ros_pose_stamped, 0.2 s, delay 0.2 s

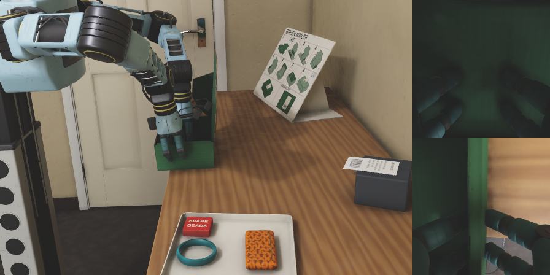R 390 -108 40, 13 9 -99, 6 -99 -9, 3, tips 18 -11 127, 19 8 125, -19 8 126, -19 -11 128. L 397 55 17, 0 0 -100, 5 -100 1, 39, tips 19 28 131, 19 -28 131, -19 -28 131, -19 27 131. Base. Camera 531 -1318 534, -5 94 -34, 100 3 -5
right_pose: {position: {x: 0.3896, y: -0.1075, z: 0.0399}, orientation: {x: -0.996, y: -0.025, z: -0.068, w: 0.045}}
right_gripper: {position: 0.0029}
right_thumb: {thumb_x: 0.0185, thumb_y: -0.0108, thumb_z: 0.1274}
right_index: {index_x: 0.0186, index_y: 0.0083, index_z: 0.1253}
right_middle: {middle_x: -0.0186, middle_y: 0.0081, middle_z: 0.1255}
right_ring: {ring_x: -0.0186, ring_y: -0.0111, ring_z: 0.1276}
left_pose: {position: {x: 0.3970, y: 0.0547, z: 0.0175}, orientation: {x: 1.000, y: 0.024, z: 0.002, w: 0.002}}
left_gripper: {position: 0.0391}
left_thumb: {thumb_x: 0.0187, thumb_y: 0.0276, thumb_z: 0.1313}
left_index: {index_x: 0.0186, index_y: -0.0277, index_z: 0.1307}
left_middle: {middle_x: -0.0186, middle_y: -0.0277, middle_z: 0.1307}
left_ring: {ring_x: -0.0186, ring_y: 0.0273, ring_z: 0.1311}
base: {forward: 0.0000, left: 0.0000, turn_left: 0.000}

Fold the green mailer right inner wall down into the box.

right_pose: {position: {x: 0.3901, y: -0.1065, z: 0.0260}, orientation: {x: -0.997, y: -0.024, z: -0.065, w: 0.046}}
right_gripper: {position: 0.0003}
right_thumb: {thumb_x: 0.0185, thumb_y: 0.0102, thumb_z: 0.1154}
right_index: {index_x: 0.0186, index_y: -0.0187, index_z: 0.1073}
right_middle: {middle_x: -0.0186, middle_y: -0.0199, middle_z: 0.1065}
right_ring: {ring_x: -0.0186, ring_y: 0.0199, ring_z: 0.1066}
left_pose: {position: {x: 0.3964, y: 0.0574, z: 0.0074}, orientation: {x: 1.000, y: 0.024, z: 0.000, w: -0.008}}
left_gripper: {position: 0.0427}
left_thumb: {thumb_x: 0.0195, thumb_y: 0.0301, thumb_z: 0.1321}
left_index: {index_x: 0.0186, index_y: -0.0283, index_z: 0.1308}
left_middle: {middle_x: -0.0186, middle_y: -0.0286, middle_z: 0.1312}
left_ring: {ring_x: -0.0186, ring_y: 0.0223, ring_z: 0.1312}
base: {forward: -0.0001, left: 0.0002, turn_left: 0.001}
